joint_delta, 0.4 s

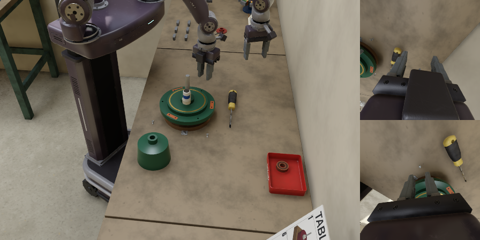R joints -41 42 32 74 -1 32 132, 393 100 106, 0 -1 -100, 100 -1 0, 28. L joints 10 46 15 82 -1 38 127, 517 270 154, 0 1 -100, 69 72 0, 64. Torso joints 791. Base. Camera 1014 -917 944, -44 60 -67, 81 59 -1

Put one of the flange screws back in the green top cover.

R499588510447503450498500 L500500500500501500499500 B500500500
